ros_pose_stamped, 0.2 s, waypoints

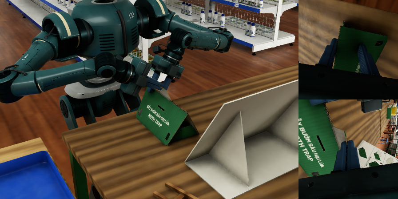R 435 -64 162, 15 84 -52, 9 51 85, 1. L 355 -12 97, -9 -49 -87, 16 85 -50, 40. Base. Camera 1284 -762 665, -71 55 -45, 62 78 -2
right_pose: {position: {x: 0.4345, y: -0.0644, z: 0.1620}, orientation: {x: 0.075, y: 0.869, z: 0.488, w: 0.045}}
right_gripper: {position: 0.0007}
left_pose: {position: {x: 0.3549, y: -0.0117, z: 0.0970}, orientation: {x: -0.091, y: -0.962, z: 0.258, w: 0.025}}
left_gripper: {position: 0.0404}
base: {forward: 0.0000, left: 0.0000, turn_left: 0.000}

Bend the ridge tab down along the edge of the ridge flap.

right_pose: {position: {x: 0.4359, y: -0.0589, z: 0.1631}, orientation: {x: 0.073, y: 0.850, z: 0.519, w: 0.048}}
right_gripper: {position: 0.0000}
left_pose: {position: {x: 0.3539, y: -0.0126, z: 0.0931}, orientation: {x: -0.091, y: -0.961, z: 0.259, w: 0.026}}
left_gripper: {position: 0.0400}
base: {forward: 0.0000, left: -0.0001, turn_left: 0.000}
